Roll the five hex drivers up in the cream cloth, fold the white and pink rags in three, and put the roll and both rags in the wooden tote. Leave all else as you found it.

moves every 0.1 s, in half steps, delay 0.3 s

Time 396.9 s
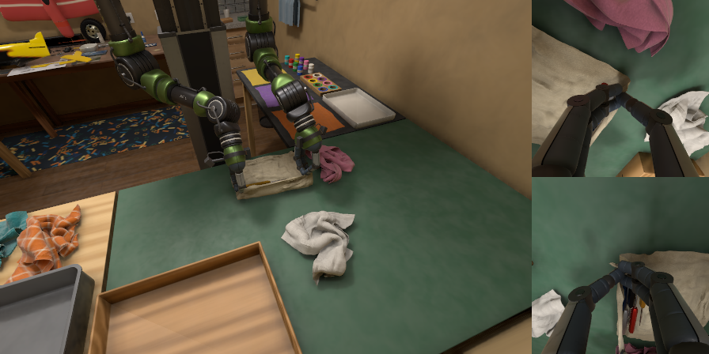C544 R475635374504599487469513594000t500497645i512505647m488505647e395568443 L528632389504599487562488423000t500502645i512494647m488495647e492568491

hold
hold
R495502507 L497502508
R493506513 L497506514
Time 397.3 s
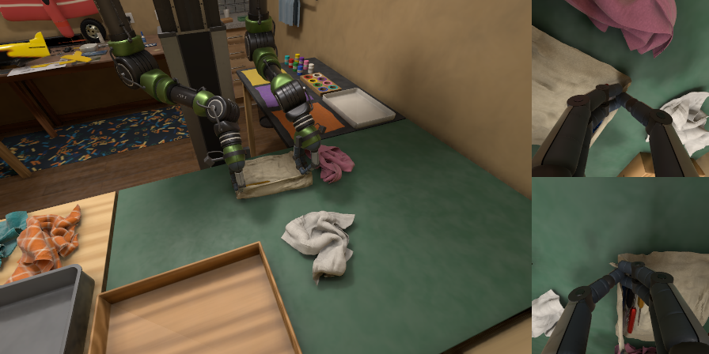C544 R475636375504599487469513594000t500497645i512505647m488505647e394568444 L528633390504599487562487423000t500502645i512494647m488495647e491568493

R490510522 L494512523
R488514528 L491516531
R487516531 L490520535
R486516533 L489520537
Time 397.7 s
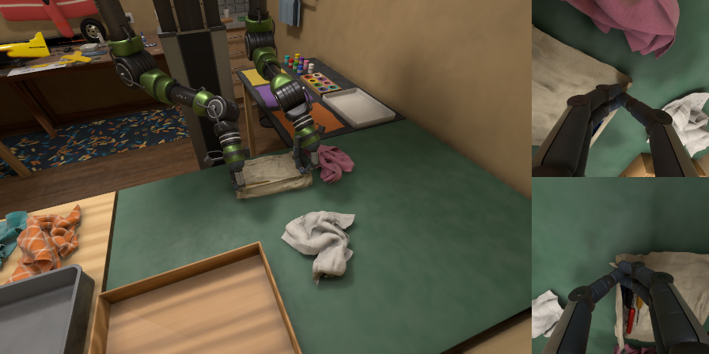C544 R474636376504599487469513594000t500497645i512505647m488505647e394568444 L528633391504599487562487423000t500502645i512494647m488495647e491568494

R486516533 L489520537
R487514531 L488518534
R488512528 L489516530
R490510522 L492512523
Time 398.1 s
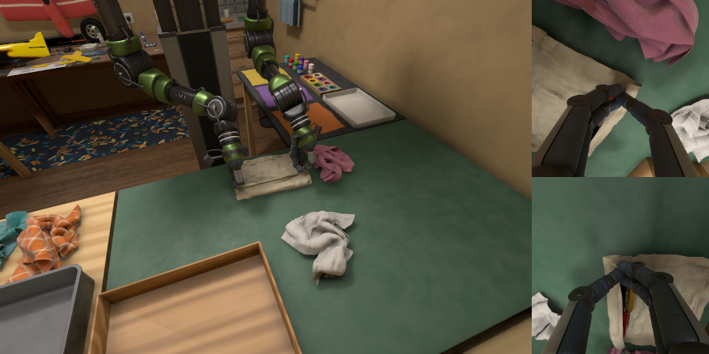C544 R473639381504599487469514594000t500497645i512505647m488505647e391568446 L526636396504599487562487423000t500502645i512494647m488495647e490567498

R493506514
hold
hold
L499500502
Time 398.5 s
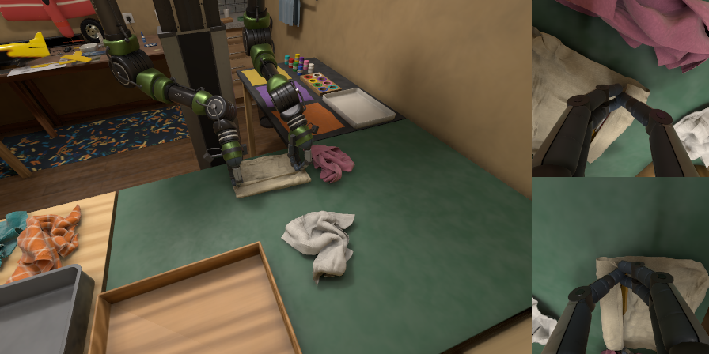C544 R471641385504599487469514594000t500497645i512505647m488505647e389568447 L524639401504599487562487423000t500502645i512494647m488495647e489566502

hold
hold
R497502501 L499500502
R497504503502500501500 L501504504503500499500
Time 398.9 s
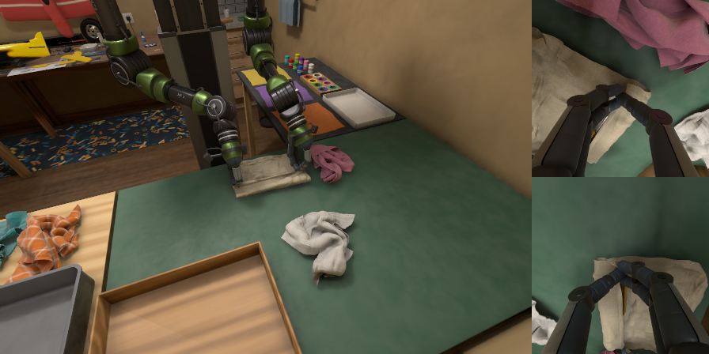C544 R471641386504599487469514594000t500497645i512505647m488505647e388568448 L524639401504599487562487423000t500502645i512494647m488495647e488566503

R496506505504500501500 L501508504506500500500
R495508507508500503500 L498512506508500503500
R495510507 L499510504508500503500
R496510505506500502500 L499510504
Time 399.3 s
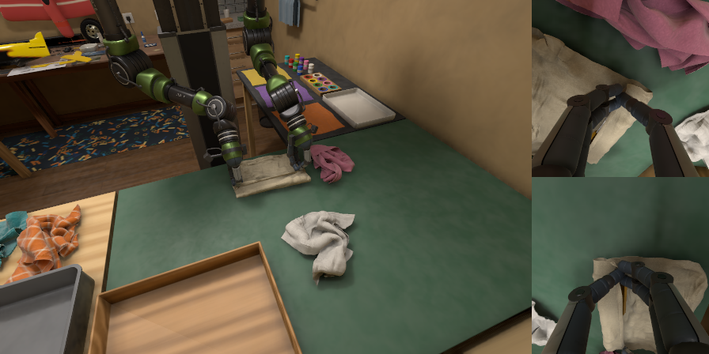C544 R471641386504599488469513594000t500497645i512505647m488505647e388568448 L524640402504599487562488423000t500502645i512494647m488495647e488566503

R497506503503500503500
hold
hold
hold
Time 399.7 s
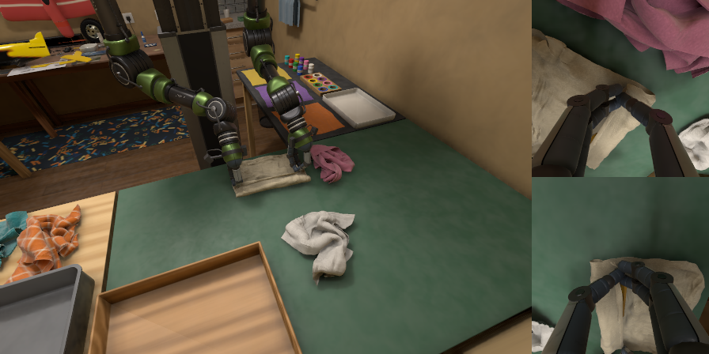C544 R471643387503600491469510594000t500497645i512505647m488505647e389568447 L524642402503600491562491422000t500502645i512494647m488495647e489566502

Lt500475484i500522488m500522488
Rt500517489i500486492m500485492 Lt500484489i500514492m500514492
Rt500499497i500501498m500500498 Lt500502497i500499497m500499497
Rt500486500i500511500m500511500 Lt500515501i500489500m500488500
Rt500484500i500514500m500514500 Lt500518502i500487501m500486501
Rt500484501i500513501m500514500 Lt500516502i500488501m500487501
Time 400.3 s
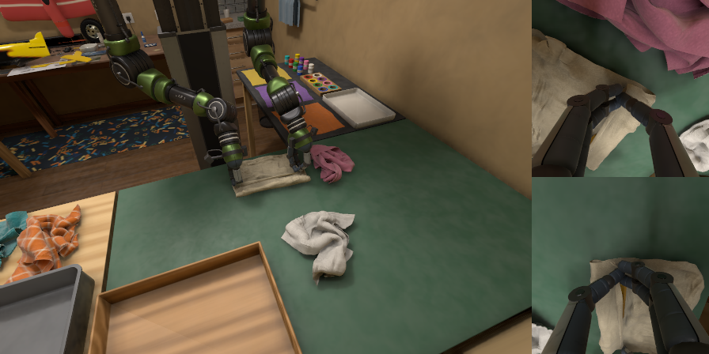C544 R471643387503600491468509594000t500497645i512505647m488505647e389568447 L524642402503600491562491422000t500502645i512494647m488495647e489566501

Rt500493501i500506501m500506501 Lt500507500i500495500m500494500
Rt500499500m500502500 Lt500501500
Rt500501500m500499500
Rt500501500i500499500m500499500 Lm500501500
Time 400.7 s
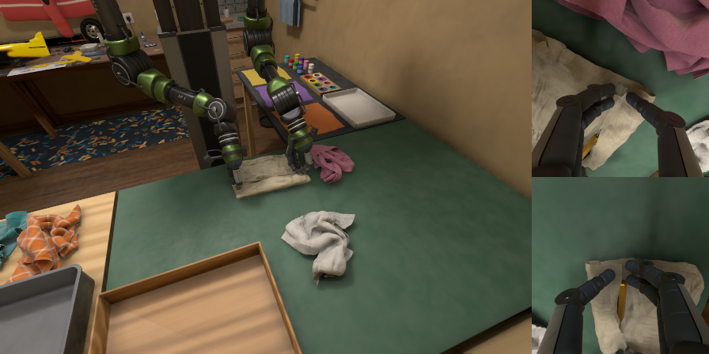C544 R470643387502600492468509594018t500482645i512517646m488517646e389568447 L524642402503600491562491422018t500518646i512483647m488483647e489566501

hold
hold
hold
L499498504
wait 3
R498498506t500499500i500501500m500501500 L498498506t500501500i500499500m500499500
R497498509 L497498509502500501500
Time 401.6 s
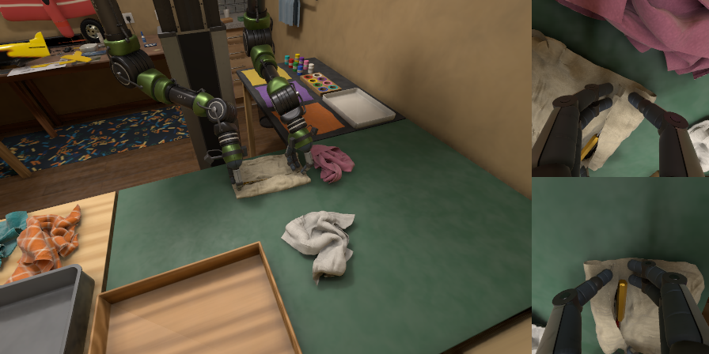C544 R471643387502600492468509594020t500481645i512518647m488518647e389568447 L524642402503600491562491422021t500520646i512482646m488482646e489566501

R495496515502500501500 L495496515
R493494519 L493494519504500501500
R493488525504500499500 L493490527504500501500
R491484531506500500500 L493484532506500502500
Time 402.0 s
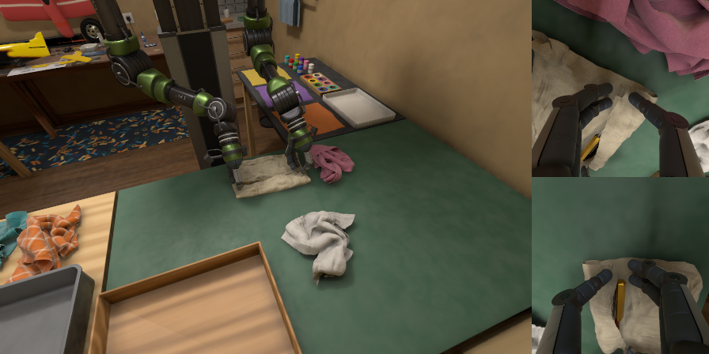C544 R470643388502600492469509595022t500480645i512519647m488519647e389568447 L524642403503600492562492422022t500520646i512481646m488482646e489566502

R489476538509500503500 L492478540508500503500
R489472545509500503500 L493474544509500503500
R489472551509500503500 L492474552509498503500
R489478556508500503500 L492478559508496503500
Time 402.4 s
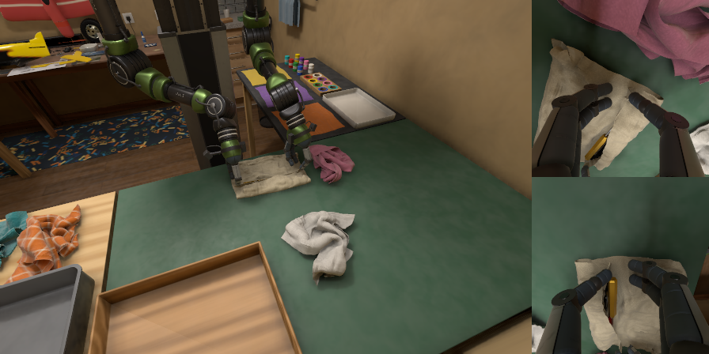C544 R469641391502600494469506595022t500480645i512519647m488519647e387568448 L523640407502600494562494422022t500520646i512481646m488481646e488565505

R488488564 L491486569506494502500
R490494566 L489492573502492501500
R492500561 L490498566
R494502549 L492498554501494498500
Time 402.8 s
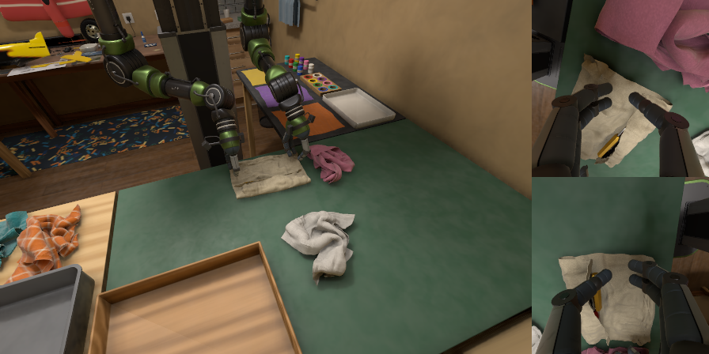C544 R468637400500600499468501595022t500480645i512519647m488519647e383568449 L522636416500600499564499423022t500520646i512481646m488481646e486564510

R496502528 L494500534
R497500514
hold
R499500502
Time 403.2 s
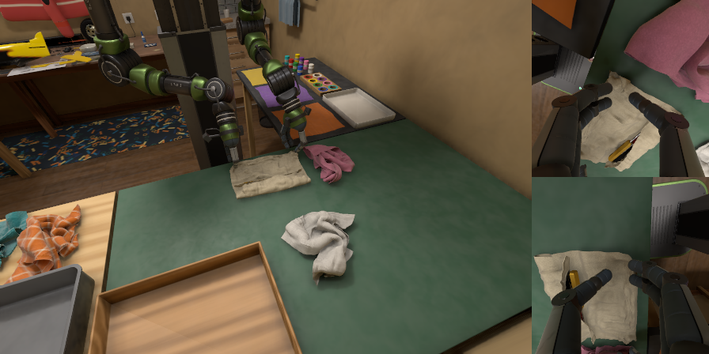C544 R466637409500600499468501595022t500480645i512519647m488519647e379568450 L520636426500600500566500425022t500520646i512481646m488481646e482560519

hold
hold
hold
R510494484500502500500
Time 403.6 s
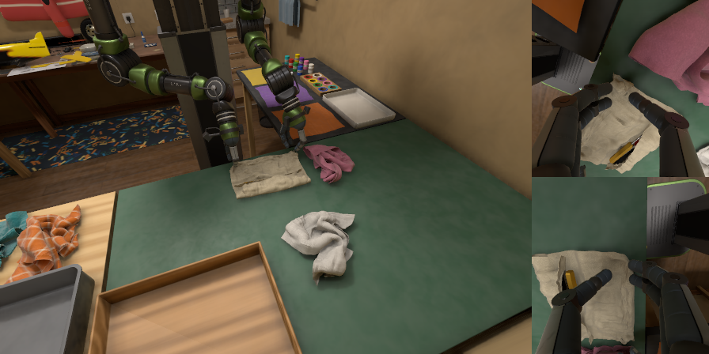C544 R466637410500600500469500595022t500480645i512519647m488519647e379568450 L520636427500600500567500426022t500520646i512481646m488481646e482560520

R523490466500506500500
R542482441500510500500
R556478420500514500500
R564480408500514500500
R563486403500512500500
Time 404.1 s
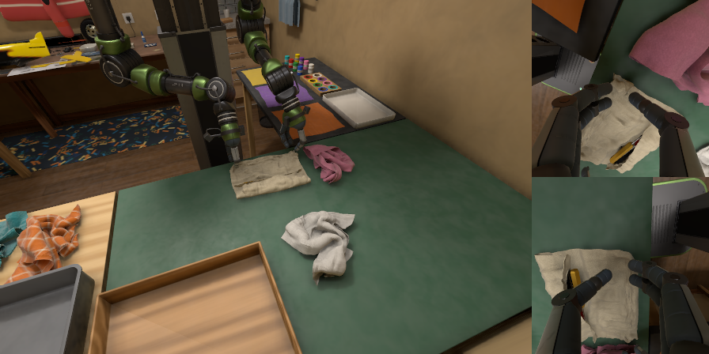C544 R468636407500600500470500595022t500480645i512519647m488519647e380568450 L520636428501600500567500426022t500520646i512481646m488481646e482560520

R561496405
R558506408
R549512422
R538518439
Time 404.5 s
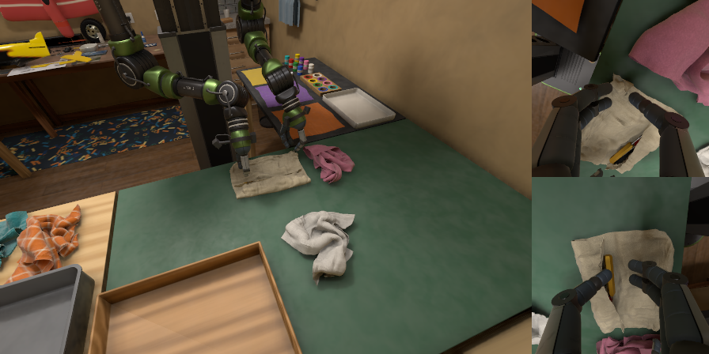C544 R478634392500600501477499597022t500480645i512519647m488519647e394568445 L520636427500600500567500426022t500520646i512481646m488481646e482560520

R523522464
R510526482
R501524496
R499518502
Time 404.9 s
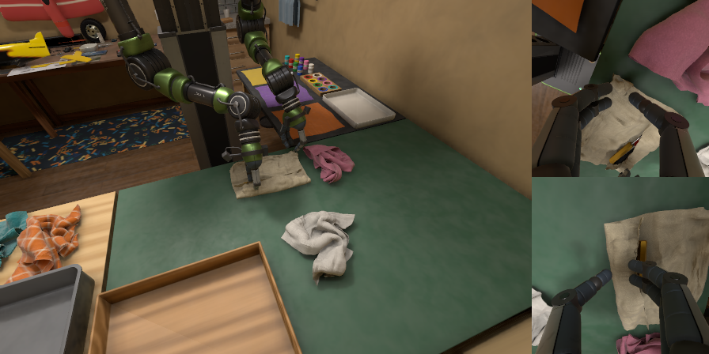C544 R486636380500600501478499598022t500480645i512519647m488519647e407566438 L520636427500600500567500426022t500520646i512481646m488481646e482560520

R497512508
R495506515
R493502521
R493500525
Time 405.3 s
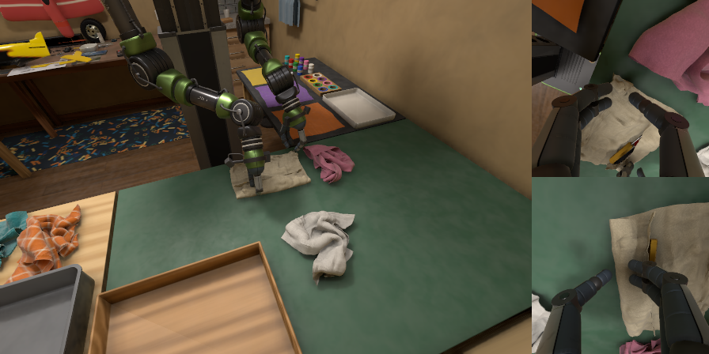C544 R487640378500600500478500598022t500480645i512519647m488519647e409566436 L520636427500600500567500426022t500520646i512481646m488481646e482560520

R493500527
R493500527
R491500525
R494500523
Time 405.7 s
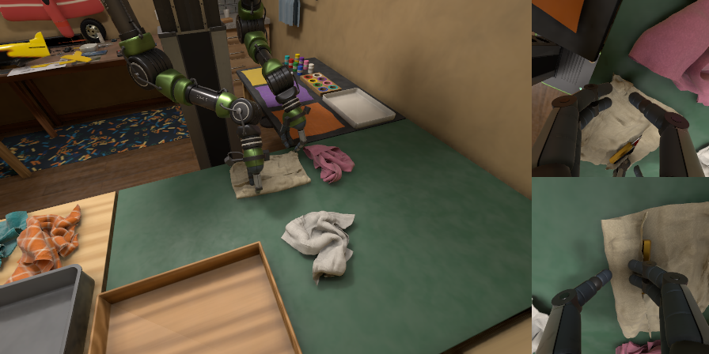C544 R487640381500600500478500598022t500480645i512519647m488519647e408566437 L520636427500600500567500426022t500520646i512481646m488481646e482560520

R492502523
R493500521
R493492519
R493484519
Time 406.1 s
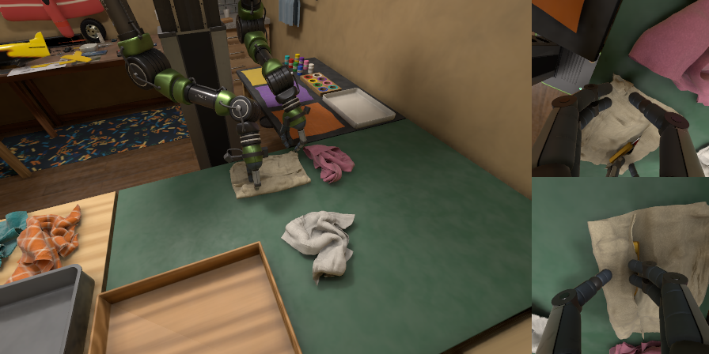C544 R486641385500600500478500598022t500480645i512519647m488519647e406567439 L520636427500600500567500426022t500520646i512481646m488481646e482560520

R486478527
R475476536500496500500
R459482549500494500500
R447488560500490500500
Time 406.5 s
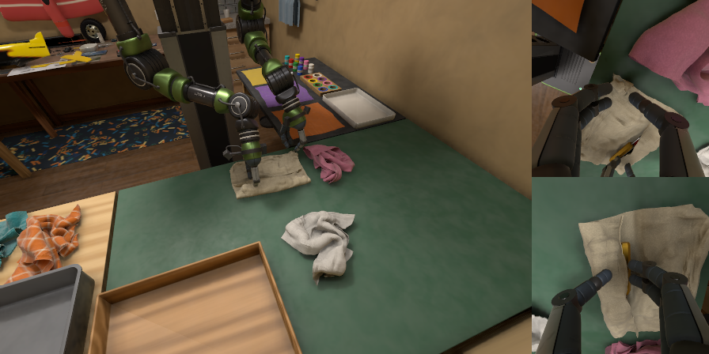C544 R485639389500600500478500598022t500480645i512519647m488519647e404567440 L520636427500600500567500426022t500520646i512481646m488481646e482560520

R440494568500488500500
R438496569500488500500
R441500566500490500500
R447502562500492500500
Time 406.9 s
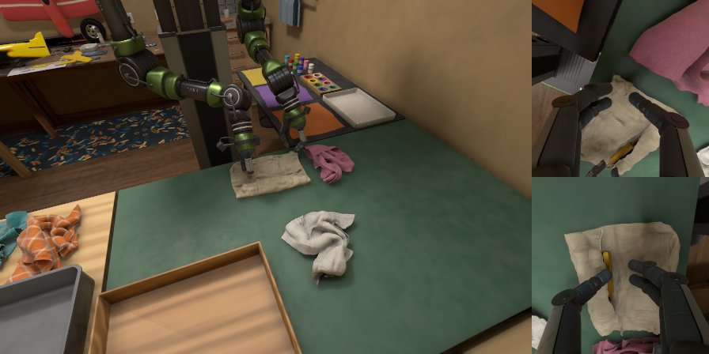C544 R479637396500600500474500597022t500480645i512519647m488519647e396568444 L520636427500600500567500426022t500520646i512481646m488481646e482560520

R459506551
R472506537
R484506522
hold
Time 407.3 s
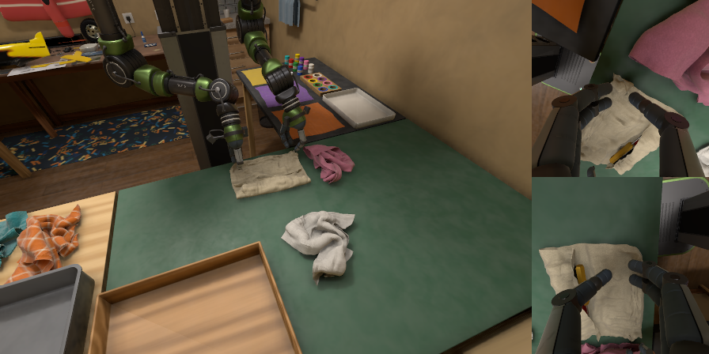C544 R469637407500600499469501595022t500480645i512519647m488519647e383568449 L520636428500600500567500426022t500520646i512481646m488481646e482560520

hold
hold
hold
R499504502 L499504502
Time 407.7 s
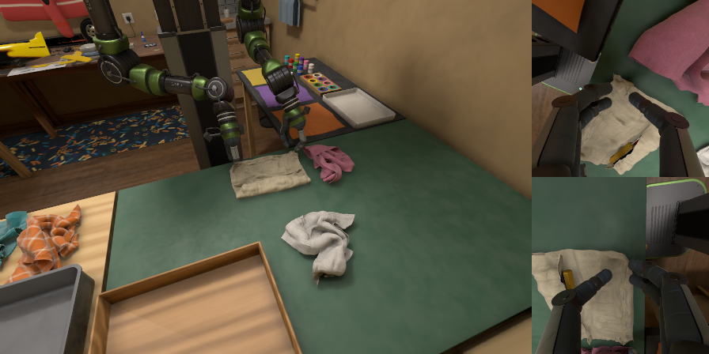C544 R467637411500600500468500595022t500480645i512519647m488519647e379568450 L520636427500600500567500426022t500520646i512481646m488481646e482560520

R501510503 L499510504
R501516504 L498520506
R502522505 L497526508
R501524504 L497528508
R501524503 L497528508
R501522503 L500524506
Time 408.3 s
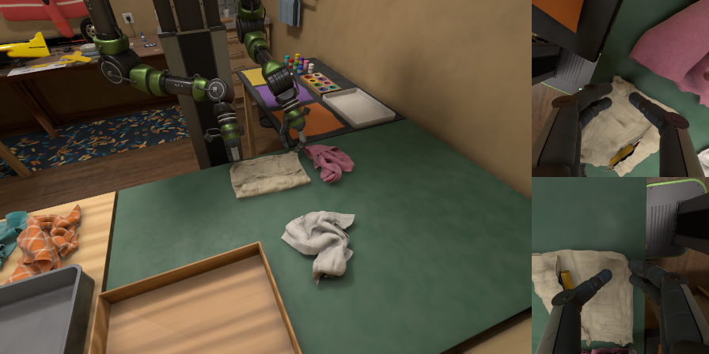C544 R467639411500600500468500595022t500480645i512519647m488519647e379568450 L520637428501600500567500425022t500520646i512481646m488481646e482560520

R501518503 L501522503
R499514502 L500518500
R500512500 L500514500
hold
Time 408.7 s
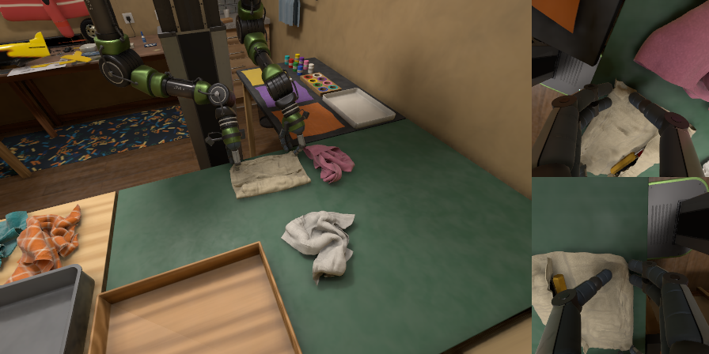C544 R467643412500600500468500595022t500480645i512519647m488519647e380568449 L520642429500600500567500426022t500520646i512481646m488481646e482560520

hold
hold
hold
hold
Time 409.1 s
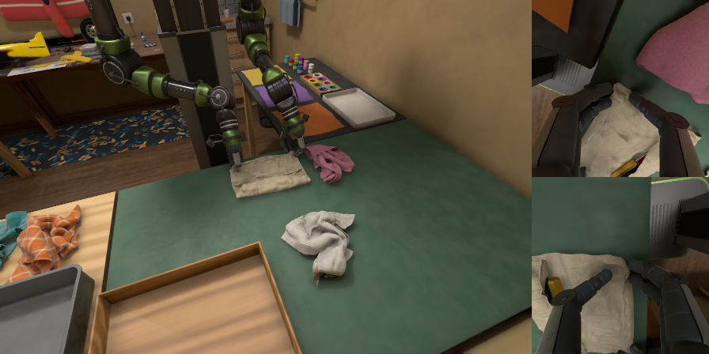C544 R467645412500600500468500595022t500480645i512519647m488519647e381568449 L520645429500600500567500426022t500520646i512481646m488481646e482560519

hold
Ri500499500 L501500498
Rt500500501
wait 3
Rt500499500
Rt500504500i500496500m500496500 Lt500496500i500504500m500503500
Rt500505500i500495500m500495500 Lt500495500m500504500
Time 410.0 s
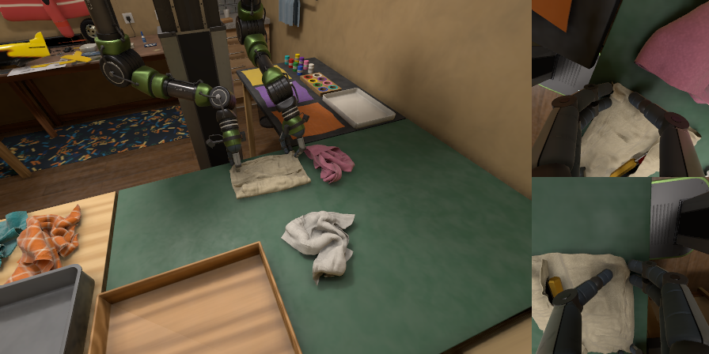C544 R467645412500600499468501595021t500481646i512519647m488519647e381568449 L520645429500600500567500426022t500520645i512481646m488481646e482560519

Ri500495500m500495500 Lt500495500i500504500m500504500
R497502501502500501500t500505500i500495500m500495500 Lt500495500i500504500m500504500
Rt500505500i500495500m500495500 L497500501t500495500i500504500m500504500
Rt500505500i500495500m500495500 Lt500495500i500504500m500504500
Rt500505500i500494500m500495500 Lt500495500i500505500m500505500
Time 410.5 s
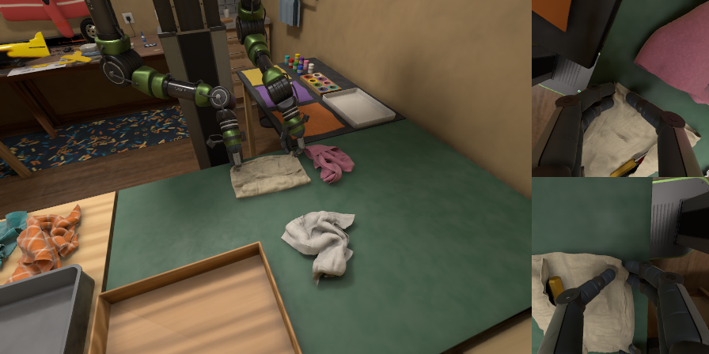C544 R467645411500600499468501595013t500485646i512514647m488515647e381568449 L520645429500600500567500426014t500516645i512485646m488485646e482560519

Rt500505500i500494500m500494500 Lt500495500i500505500m500505500
Rt500506500i500494500m500494500 Lt500495500i500505500m500505500
Rt500506500i500494500m500494500 Lt500495500i500505500m500505500
R497504503t500502499i500494499m500494499 Lt500494500i500505500m500505500
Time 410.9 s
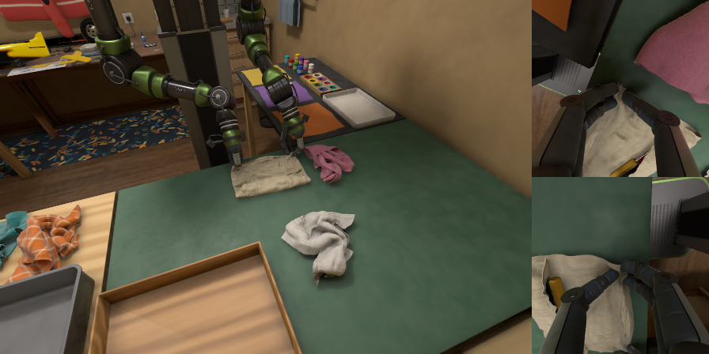C544 R467645411500600500468500595002t500489646i512508647m488509647e381568449 L520645429501600500567500426004t500510646i512489647m488489647e482560519

Rt500504498i500496498m500496498 Lt500494500i500505500m500506500
Rt500508497i500494497m500494497 Lt500497499i500506499m500507499
Rt500512495i500492496m500492496 Lt500496499i500503499m500504499
Lt500492496i500506497m500507497
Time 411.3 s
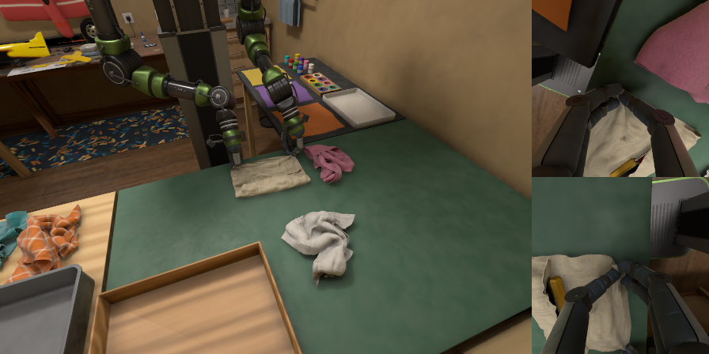C544 R467644412500600500468500595000t500491646i512505648m488506648e381568449 L520645429501600500567500426000t500506646i512493647m488493648e482560519

Lt500489495i500508496m500509496
Lt500488495
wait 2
Rt500517492i500487494m500488494 Lt500483491i500513494m500514493
Rt500525486i500480490m500481490 Lt500475485i500520490m500521489
Rt500528483i500477487m500478488 Lt500472482i500523488m500524487
Rt500528483 Lt500472482
Li500522488
hold
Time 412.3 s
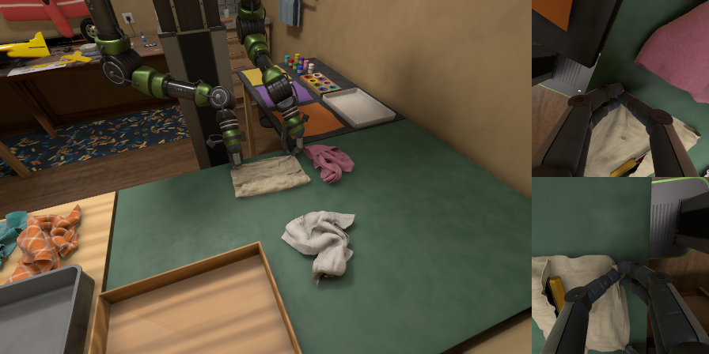C544 R467645412500600500468500595000t500493646i512505647m488505647e381568449 L520645429500600500567500426000t500504646i512495647m488494648e482560519

hold
R498496499 L501494498
R499490497 L501486496
R500478494 L503472491
R501468490 L505460487
R504458482 L507448479
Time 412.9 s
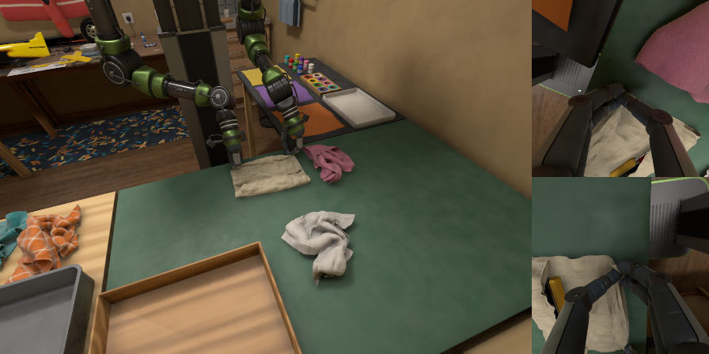C544 R467645412500600500468500595000t500493645i512504647m488504647e381568449 L520644429500600500567500426000t500504646i512495647m488494647e482560519

R507450475 L508438471
R513440464 L513426458
R513434456 L515418446
R517436446502500501500 L519420434502500501500
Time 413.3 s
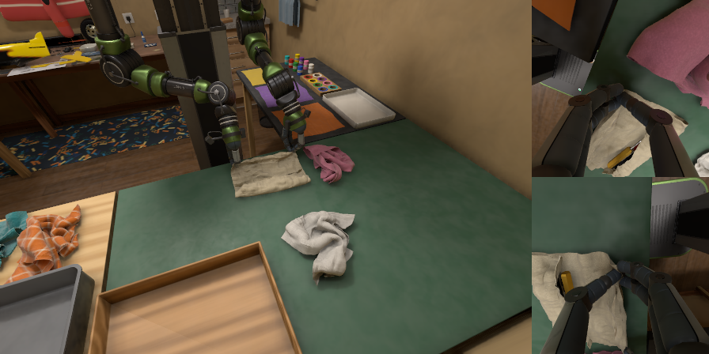C544 R468639410500600500468500595000t500493645i512504647m488504647e380568449 L521638426500600500567500426000t500503646i512496647m488494647e482560519

R517442438504500501500 L521428427504500501500
R522452431506500502500 L524442419508500503500
R522462425508500503500 L527454412509500503500
R523476421509500503500 L529470406511500504500
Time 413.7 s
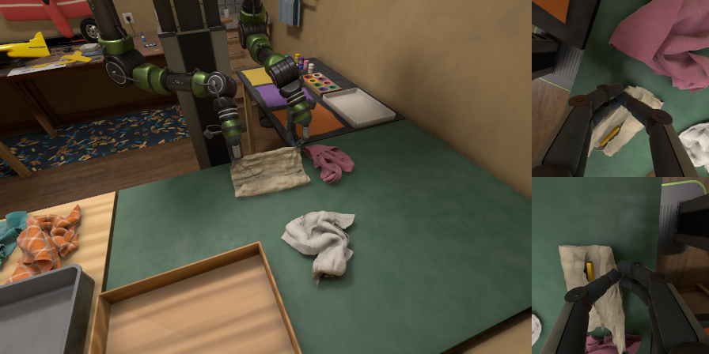C544 R470629402500600501468499595000t500493645i512504647m488504647e383568449 L523625417500600500567500426000t500503645i512495647m488495647e484563513

R525488417511500504500 L529486404511500504500
R525504417511500504500 L530504402511500504500
R524516419511500504500 L529518406511500504500
R520520431509500503500 L525522417509500503500
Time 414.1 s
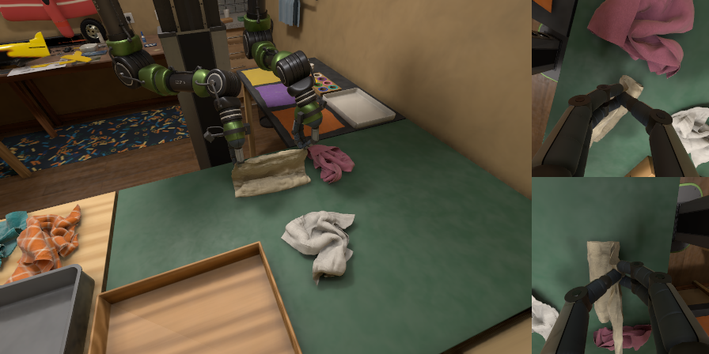C544 R474623390498600506468494595000t500493645i512504647m488504647e392568446 L528618403498600506567505426000t500503645i512496647m488495647e489567497

R517516446 L518520436508500503500
R509510469 L511512462
R503504486500500500500 L504504482
hold
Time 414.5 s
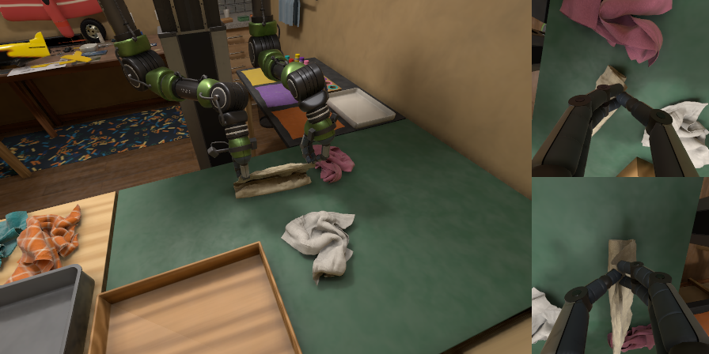C544 R478626377496599512469487594000t500493645i512504647m488504647e403567438 L533621388496599512567512426000t500503645i512496647m488495647e496568478

hold
hold
hold
hold
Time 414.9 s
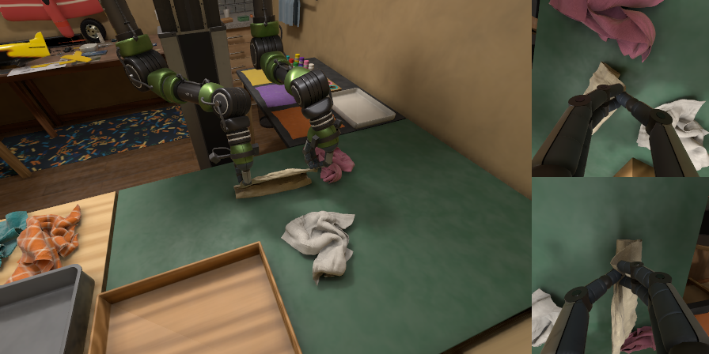C544 R479627374496599513469486594000t500493645i512504647m488504647e406566435 L534622384496599514566513426000t500503645i512496647m488495647e498568472

hold
R501506498 L501506496
R501514492 L502516488
R504524482 L506530477
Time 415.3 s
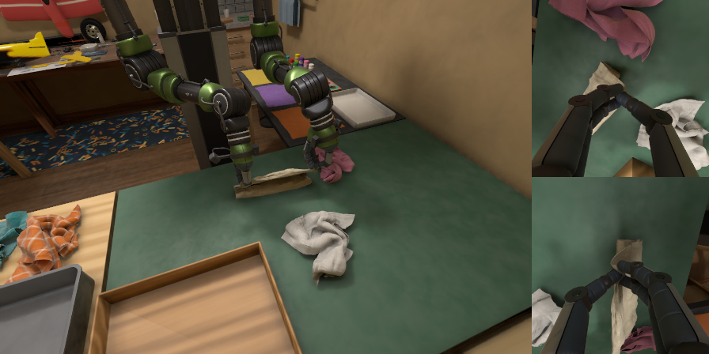C544 R479627374496599513469486594000t500493645i512504647m488504647e406566435 L534622384496599513566513426000t500503645i512496647m488495647e498568472

R507532475 L509542467
R508538471 L510548465
R507538473 L509548467
R503538478500500500500 L506546477
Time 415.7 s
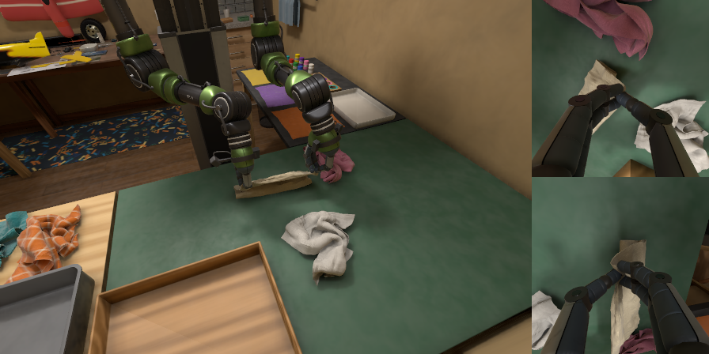C544 R479629372495599513469486594000t500493645i512504647m488504647e407566434 L534625382496599513567513426000t500503645i512496647m488495647e498567470

R501534484 L504544482
R500532487 L502542488496500499500
R501528492496500499500 L501538492
R499524496494500498500 L498534499494500498500
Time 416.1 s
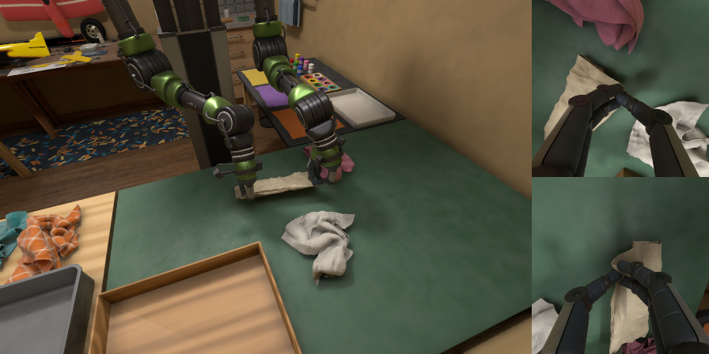C544 R481636368495599513469486594000t500493645i512504647m488504647e411564430 L536634376495599514566513426000t500503645i512496647m488495647e500566464

R498522499492500497500 L499530504492500497500
R497516501492500497500 L497524508492500497500
R499512502 L498516506
R499506502496500499500 L499508504496500499500
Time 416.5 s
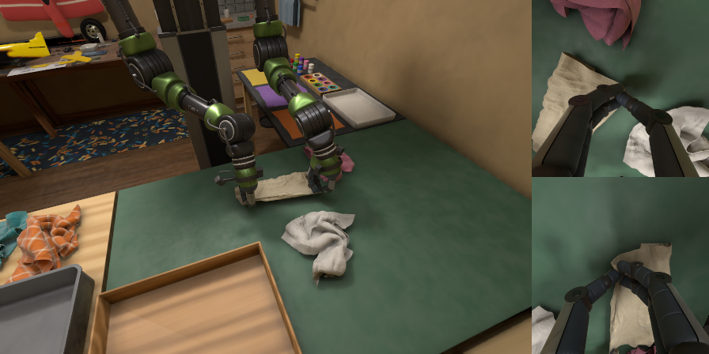C544 R481641366496599512469488594000t500493645i512504647m488504647e412564429 L536640375496599512567511426000t500503645i512495647m488495647e501566462

L499504502
hold
hold
hold
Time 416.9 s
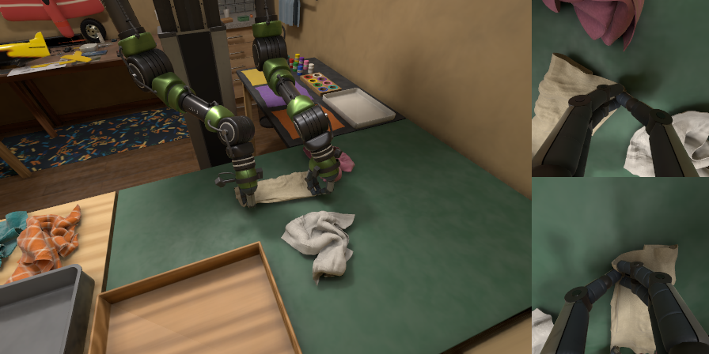C544 R481643366497600509468491594000t500493645i512504647m488504647e412564430 L536643375497600509567508426000t500503645i512495647m488495647e500566464

hold
hold
hold
L497498501
